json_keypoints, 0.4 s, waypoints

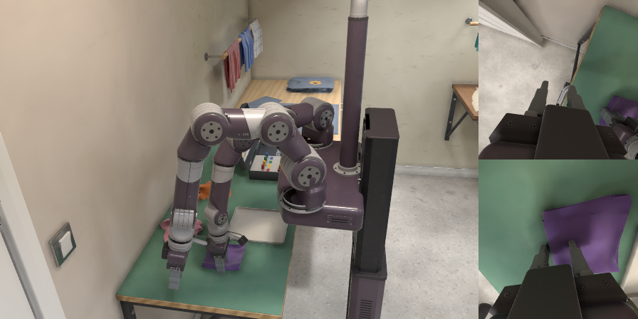R 348 115 14, 0 -4 -100, 6 -100 4, 42. L 411 354 158, 20 10 -98, 19 -98 -6, 40. Base. Camera -45 1204 1040, 24 -85 -47, -97 -24 -6
{"right": {"points": [347.9, 120.0, 133.6, 345.8, 146.2, 12.5, 349.3, 84.3, 14.9]}, "left": {"points": [387.3, 342.2, 274.8, 416.6, 325.1, 155.9, 405.4, 383.5, 159.6]}, "base": [0.0, 0.0, 0.000]}

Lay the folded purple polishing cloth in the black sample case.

{"right": {"points": [348.6, 115.0, 132.9, 346.9, 134.4, 12.1, 349.6, 86.5, 13.9]}, "left": {"points": [387.1, 342.5, 274.4, 416.3, 325.4, 155.5, 405.6, 383.8, 159.4]}, "base": [0.0, 0.3, 0.000]}
